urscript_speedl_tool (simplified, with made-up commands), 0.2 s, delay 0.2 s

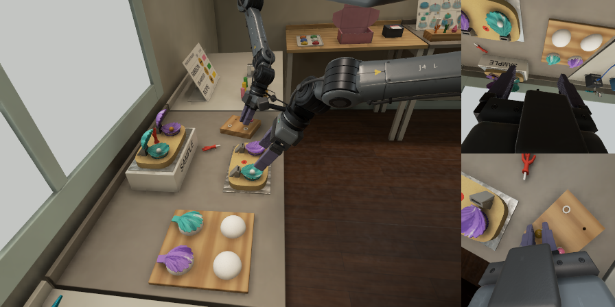R 13 617 1050, -44 87 -24, -48 0 88, 18. L 51 455 595, -55 83 11, -21 0 -98, 88. Base. Camera 690, -5 60 80, 100 8 0

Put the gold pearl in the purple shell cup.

right: speedl(in_tool([0.089, -0.205, 0.017, 0.29, 0.06, -0.45]), a=5)
right: rq_move(209)
left: speedl(in_tool([0.000, 0.000, 0.000, 0.00, 0.00, 0.00]), a=5)
left: rq_move(16)
set_base([0.000, 0.000, 0.00])
